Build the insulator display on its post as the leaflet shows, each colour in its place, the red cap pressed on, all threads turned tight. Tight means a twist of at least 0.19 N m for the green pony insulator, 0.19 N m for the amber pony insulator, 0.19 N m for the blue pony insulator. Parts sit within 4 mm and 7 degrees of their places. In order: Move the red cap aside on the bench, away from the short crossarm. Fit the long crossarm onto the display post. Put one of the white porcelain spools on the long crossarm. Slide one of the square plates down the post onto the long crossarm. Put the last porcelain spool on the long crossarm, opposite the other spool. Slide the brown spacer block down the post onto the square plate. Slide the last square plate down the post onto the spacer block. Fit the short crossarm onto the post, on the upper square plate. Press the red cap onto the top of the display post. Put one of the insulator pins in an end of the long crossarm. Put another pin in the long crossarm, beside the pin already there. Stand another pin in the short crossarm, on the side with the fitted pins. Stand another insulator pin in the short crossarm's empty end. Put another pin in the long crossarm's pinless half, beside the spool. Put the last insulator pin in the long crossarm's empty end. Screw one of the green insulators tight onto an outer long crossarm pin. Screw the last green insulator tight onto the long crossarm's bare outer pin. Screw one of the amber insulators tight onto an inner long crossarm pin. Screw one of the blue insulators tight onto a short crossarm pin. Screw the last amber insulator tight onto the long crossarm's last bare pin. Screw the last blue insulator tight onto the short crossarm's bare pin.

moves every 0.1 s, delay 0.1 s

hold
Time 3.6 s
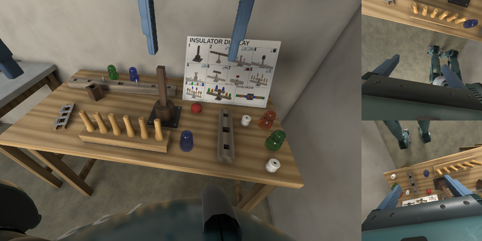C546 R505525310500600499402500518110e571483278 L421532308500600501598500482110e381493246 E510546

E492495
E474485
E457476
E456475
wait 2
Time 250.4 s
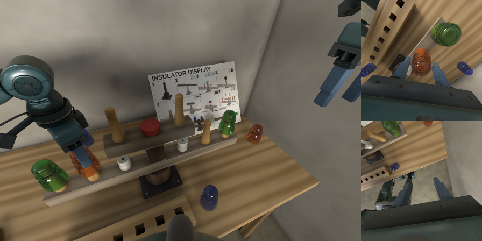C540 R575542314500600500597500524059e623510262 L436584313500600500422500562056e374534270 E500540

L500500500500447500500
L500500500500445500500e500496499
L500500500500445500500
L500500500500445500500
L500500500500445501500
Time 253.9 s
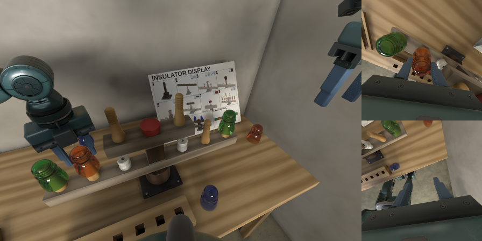C540 R575541314500600500597500524059e623510262 L436584313500600500584500554046e374531270 E500540

L499501500499555500500
L499501500499556500500
L500501500500556500500e500500500
L500501499500555500500
L500501500500555500500
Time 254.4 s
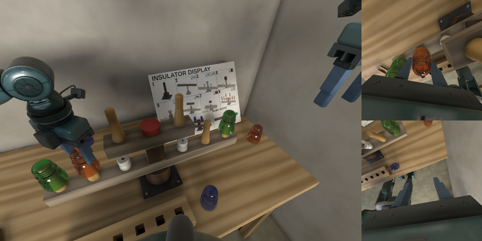C540 R575542314500600500597500524059e623510262 L436585313500600500591500459046e374532270 E500540

L500501500500555500500
L499501500500555500500e500501500
L500501500500555500500
L500501500500555500500
L500501499500556500500e500501500
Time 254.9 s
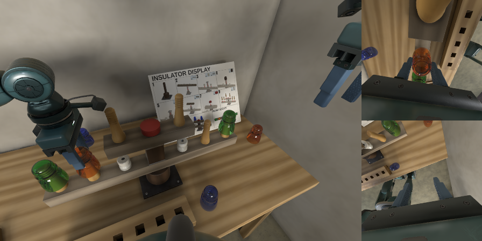C540 R575542314500600500597500524059e623510262 L436585313500600500517500401046e374533270 E500540

L499501499499556500500
L499501500499555500500
L499501500499555500500e500500500
L499501499499555500500
L500500499499555500500
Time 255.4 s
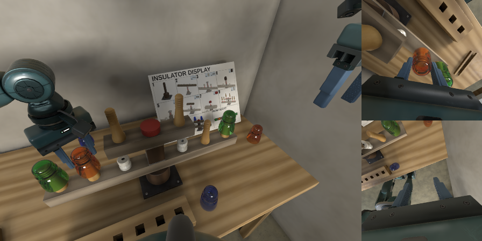C540 R575542314500600500597500524059e623510262 L436585313500600501427500431046e374534270 E500540

L500501499499555500500
L499501499499556500500e500500500
L499501499500556500500
L499501500500555500500
L500500500500555500500
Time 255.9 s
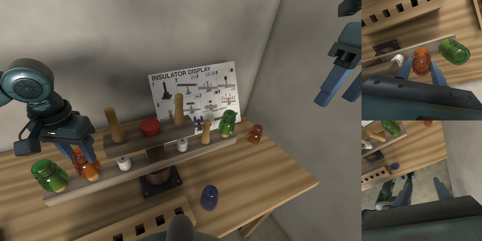C540 R575542314500600500597500524059e623510262 L436585312500600501403500523046e374534270 E500540

L500500500500552500500e501499501
L500500500500534501500
hold
L499500500500502500500
hold
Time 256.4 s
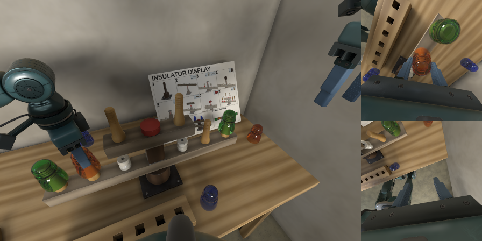C540 R575541314500600500597500524059e623510262 L436585312500600500432500573046e374534270 E500540

hold
L500500500500493501511
L500500500500485501500
L500500499500469500500
L500500500500455500500
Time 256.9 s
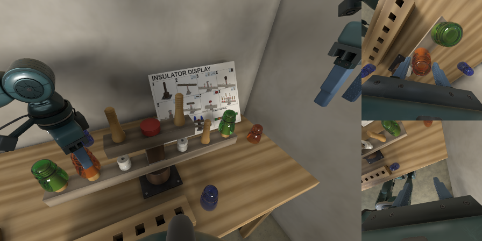C540 R575541314500600500597500524059e623510262 L436585312500600500422500563057e374534270 E500540

L500500500500447500500
L500500500500445500500e501496500
L500500500500445500500
L500500500500445500500
L500500500500445500500
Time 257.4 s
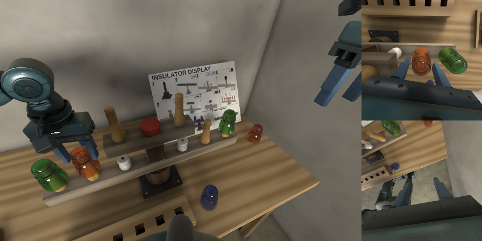C540 R575541314500600500597500524059e623510262 L436585312500600500404500473057e374533270 E500540

L500500500500445500500
L500500500499446500500e501497501
L500500500499446500500
L500500500500445501500
L500500500500445501500
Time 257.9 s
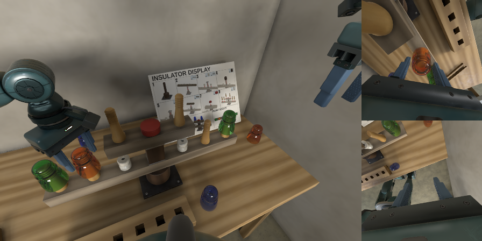C540 R575542314500600500597500524059e623510262 L436586312500600500468500405057e374533270 E500540

L500500500500445500500e500496499
L500500500500445500500
L500500500500446500500
L501500500500446500500
L500500500500445500500
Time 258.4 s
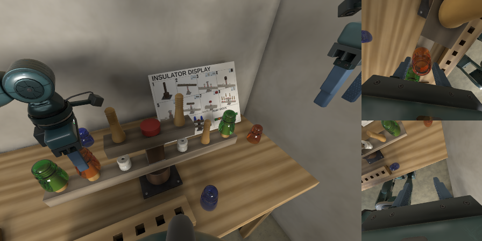C540 R575542314500600500597500524059e623510262 L436586312500600500560500420057e374532270 E500540

L500500500500445500500
L500500500500445500500e501496500
L500500500500445500500
L500500500500445500500
L500500500500445500500
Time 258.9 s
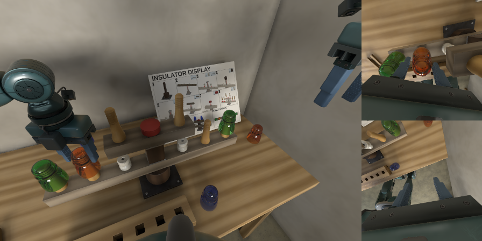C540 R575542314500600500597500524059e623510262 L436586312500600500600500506057e374532270 E500540

L500500500500445501500
L500500500499446500500e500498500
L500500500500446500500
L500500500500449500500
L500500500500467500500
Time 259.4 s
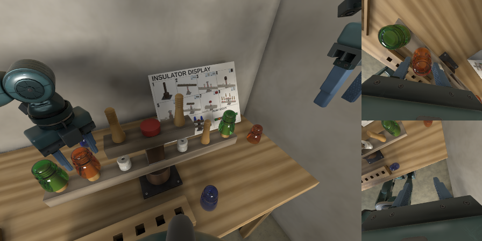C540 R575542314500600500597500524059e623510262 L436586312500600500551500586057e374532270 E500540

L500500500500487500500
hold
L500500500500500500500
L500500500500501500484
L500500500500504500500
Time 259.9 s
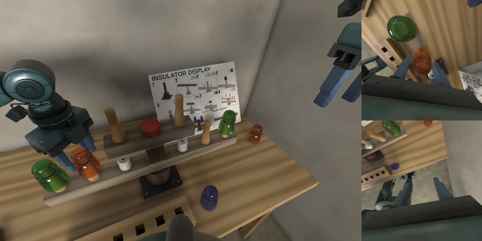C540 R575542314500600500597500524059e623510262 L436586312500600500533500594056e374532270 E500540

L500500500500511500500
L500501500500528500500e501496500
L500501500500545500500
L500501500500554500500
L500501500500555500490
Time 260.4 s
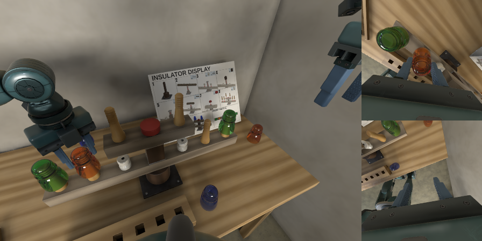C540 R575541314500600500597500524059e623510262 L436585313500600500572500569047e374531270 E500540

L500501499500555500500
L500501499500555500500
L500501500499555500500e499500500
L500501500499556499500
L500501500499556499500
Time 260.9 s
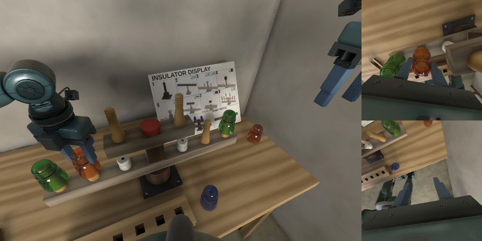C540 R575542314500600500597500524059e623510262 L436586313500600500598500478047e374533270 E500540

L500501499500555500500
L500501499500555500500e499500499
L500501500500555499500
L500501500499555499500
L500501500499555500500
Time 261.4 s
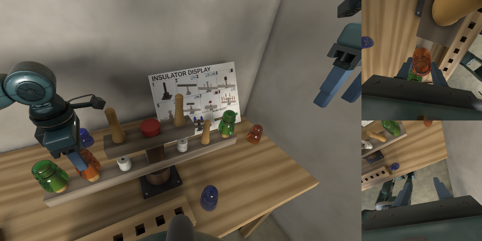C540 R575542314500600500597500524059e623510262 L436587313500600501536501407047e374533270 E500540

L500501499499556500500e500499500
L499501499499556500500
L499501499499555500500
L499501499499555500500
L499501499499555500500e501499501
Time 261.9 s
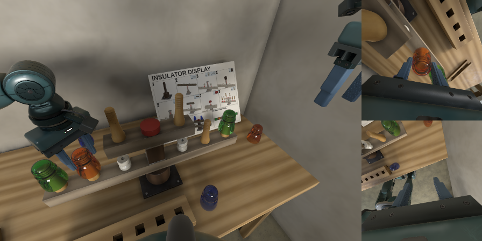C540 R575541314500600500597500524059e623510262 L436586313500600501442501419047e374534270 E500540

L499501499499555500500
L499500500499555501500
L499500500500555501500
L499500500500556501500
L499500500500556500500e500500500
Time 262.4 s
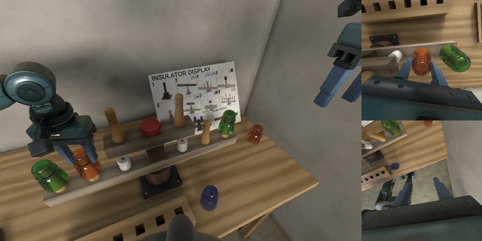C540 R575542314500600500597500524059e623510262 L436587312501600500400501503047e374535270 E500540

L499500500500555501500
L499500500500551501500
L499500500500533501500
L499500500500514500500
hold
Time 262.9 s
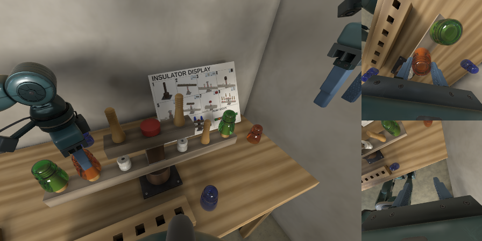C540 R575542314500600500597500524059e623510262 L436587312500600500432500573047e374535270 E500540

hold
L500500500500493501510
L500500500500484501509
L500500500500469501500e500495500
L500500500500456500500
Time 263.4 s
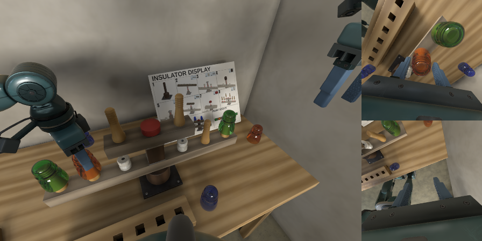C540 R575542314500600500597500524059e623510262 L436587312500600500422500563056e374535270 E500540

L500500500500449500500
L500500500500447500500
L500500500500446501500
L500500500500446501500
L500500500500447500500e501496500
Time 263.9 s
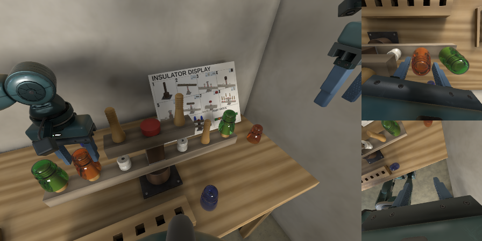C540 R575542314500600500597500524059e623510262 L436587312500600500403500476056e374534270 E500540

L500500500500447500500
L500500500500447500500
L500500500500446500500
L500500500500446501500
L500500500500447501500e501497501
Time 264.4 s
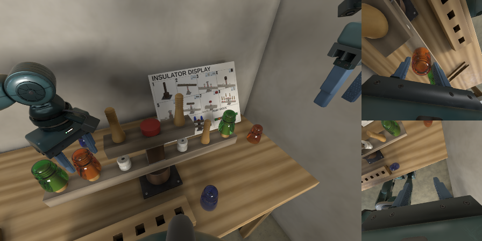C540 R575542314500600500597500524059e623510262 L436587312500600500464500407056e374534270 E500540

L501500500500447500500
L501500500500447500500
L500500500500447500500
L499500500500446500500e501498500
L500500500500446500500
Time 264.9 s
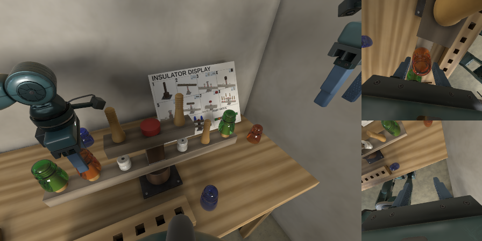C540 R575541314500600500597500524059e623510262 L436587312500600500554500416056e374533270 E500540

L500500500500447500500
L500500500500447500500
L500500500500446500500e501496500
L500500500500446500500
L500500500500447500500
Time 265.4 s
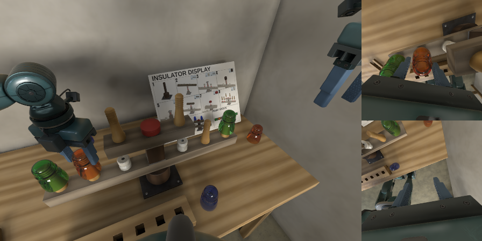C540 R575542314500600500597500524059e623510262 L436587312500600500600500496056e374533270 E500540

L500500500499447500500
L500500500499450500500
L500500500500468500500
L500500500500487500500
L500500500
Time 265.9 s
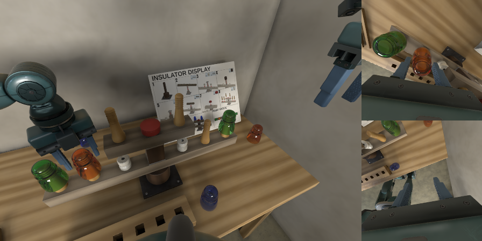C540 R575542314500600500597500524059e623510262 L436587312500600500575500566056e374533270 E500540

hold
L500500500500501500484
L500500500500505500500
L500500500500512500500
L500501500500529500500e500498500
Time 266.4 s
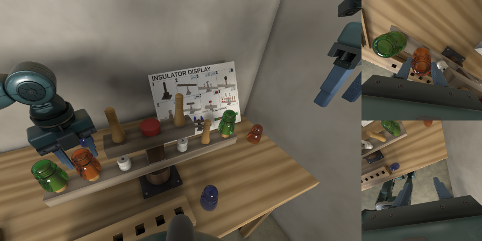C540 R575542314500600500597500524059e623510262 L436587313500600500578500563047e374533270 E500540

L500501500500545500500
L500501500500554500500
L500501499500556500490
L500501499500557500500e499500499
L500501500500557500500
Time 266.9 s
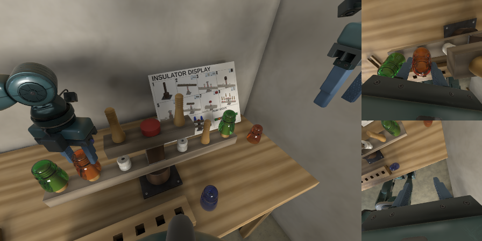C540 R575542314500600500597500524059e623510262 L436587312500600500599500485047e374533270 E500540

L500501500500556500500
L500501500499556499500
L499501500499556499500e500499499
L499501499500557500500
L500501499500557500500
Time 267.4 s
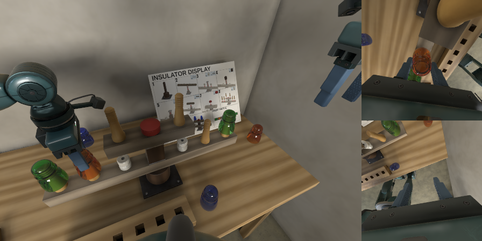C540 R575541314500600500597500524059e623510262 L436587313500600500540500408047e374533270 E500540

L500501499499557500500
L500501500499556500500
L499501500499556500500e500498500
L499501499499556500500
L499501499499555500500
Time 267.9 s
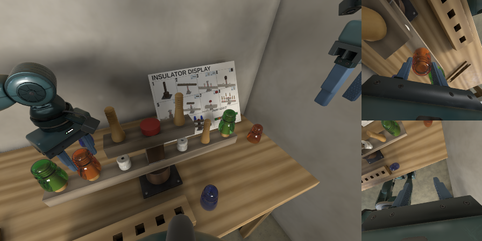C540 R575541314500600500597500524059e623510262 L436587313500600500444501417047e374534270 E500540

L499500499499547500500
L499500500500535501500
L499500500500520501500
L500500500500509501500
hold
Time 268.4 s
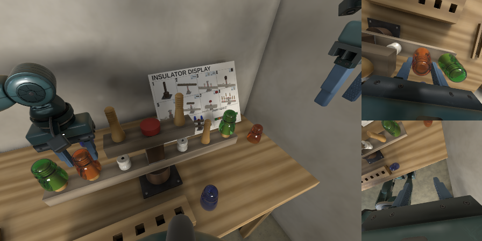C540 R575541314500600500597500524059e623510262 L436587313501600500407501464047e374534270 E500540

L500500499
L499500499500501501512
hold
hold
hold
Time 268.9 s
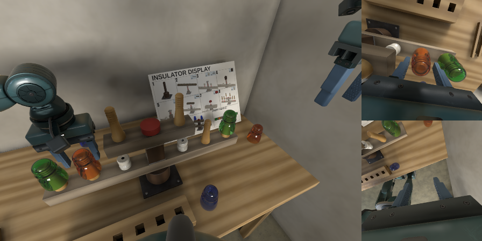C540 R575541314500600500597500524059e623510262 L436587312500600500406500465059e374534270 E500540

L501497500
L501484500
L499471502500498500500
L491467512500486500500e501487500
L483473524499471499503e502488501
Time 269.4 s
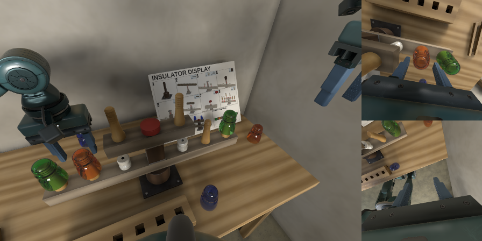C540 R575541314500600500597500524059e623510262 L436580313499600500407500463059e374533270 E500540

L476485534499459499500
L473495538499453500500
L471500540500451501500
L471501540500451501500
L473505539500451500500e507497511
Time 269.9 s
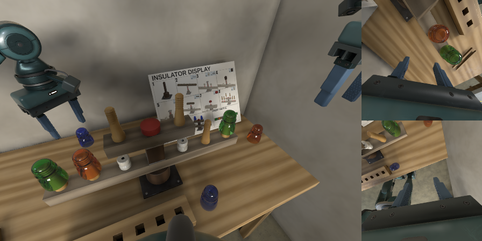C540 R575541314500600500597500524059e623510262 L423574331500600499459500409062e376530273 E500540

L474509538500451500500
L474513536500451501500
L475518535500451501500
L477524533500451501500
L478528532500451500500
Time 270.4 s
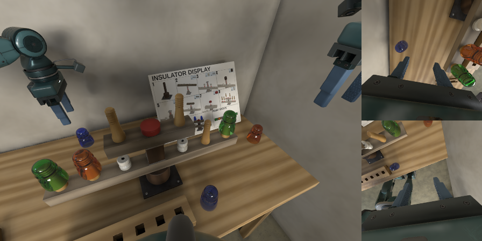C540 R575542314500600500597500524059e623510262 L409580350500600499545499411062e381531280 E500540

L479532531500450500500e514508517
L480534530500451501500
L480535529500452501500
L482535526500456500500
L488534518500470500500
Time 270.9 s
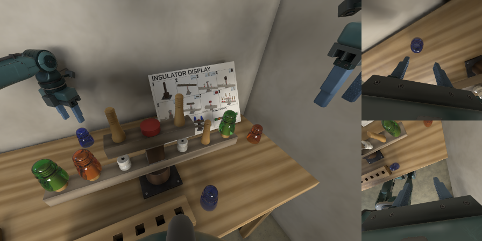C540 R575542314500600500597500524059e623510262 L398597366500600500597500477062e389536290 E500540

L495530509500486500500
L499519502
hold
hold
hold
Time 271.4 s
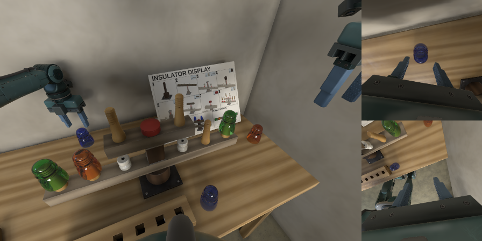C540 R575542314500600500597500524059e623510262 L396607369501600500600499497062e394542295 E500540

L498510501
L497521502500500501500
L498529502
L500529501
L500524500e505509502
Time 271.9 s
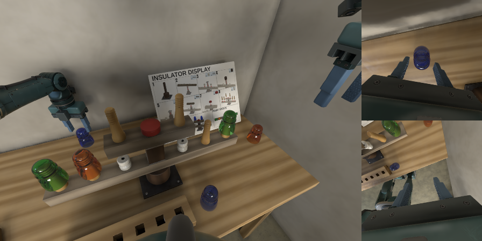C540 R575542314500600500597500524059e623510262 L395615370500600500600500496062e396546296 E500540

L500517500e504505502
L500508500
hold
hold
L500500500500499500460
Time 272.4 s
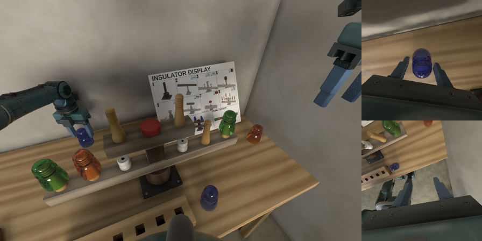C540 R575542314500600500597500524059e623510262 L395621370500600500600500496062e398549297 E500540

L500500500500499500460
L500500500500500500460
L499500500500500500460
L499500500500500500490
L500500500500500500490
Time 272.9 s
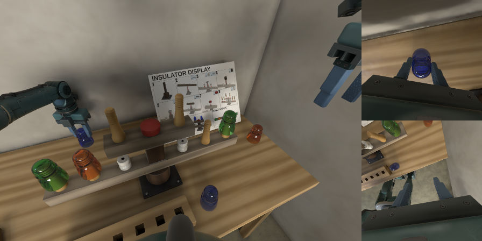C540 R575542314500600500597500524059e623510262 L395621370500600500600500497047e398549297 E500540

L500500500500500500490
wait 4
L500484500
L502466499500498500500
L508447495501491500500
Re500500500 L515438489500484500500e482468486
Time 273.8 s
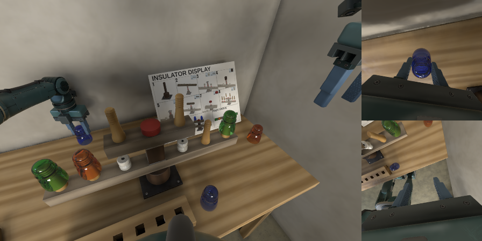C540 R575542314500600500597500524059e623510261 L395615369500600500600500498047e396546295 E500540

L519433486500479500500e484467486
L521433485499477500500e490468488
L521434485499477500500
L521434484499477500500
L521433484499476500500
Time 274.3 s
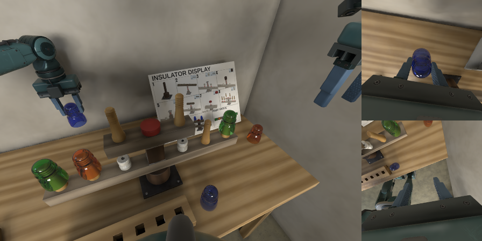C540 R575542314500600500597500524059e623510262 L404583363499600500594500533047e389530289 E500540

L522434484499476500500
L524435484500476499500e506471496
L527437481500476500500e508470496
L531442477499474500500e509469494
L538449473499473500500e511464491
